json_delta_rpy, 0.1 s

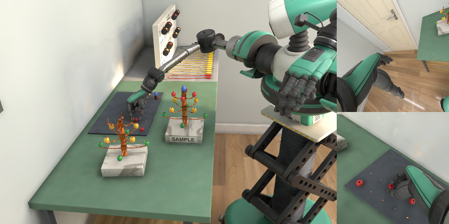R 519 -473 845, 13 23 -96, 87 -49 0, 5, tips 15 31 125, 16 60 126, 7 43 74, -10 40 66, -22 39 59. L 401 269 1187, 0 0 -100, -100 0 0, 96, tips 15 12 123, 21 -106 124, 4 -106 125, -13 -107 122, -28 -104 102. Base. Camera 996 698 1537, -43 -77 -47, -86 51 -6

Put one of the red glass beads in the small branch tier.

{"right": {"position": {"x": 0.4, "y": 0.4, "z": 9.2}, "grip": 0.00, "thumb": {"thumb_x": 0.5, "thumb_y": 1.8, "thumb_z": -0.6}, "index": {"index_x": 0.6, "index_y": -1.3, "index_z": -0.6}}}
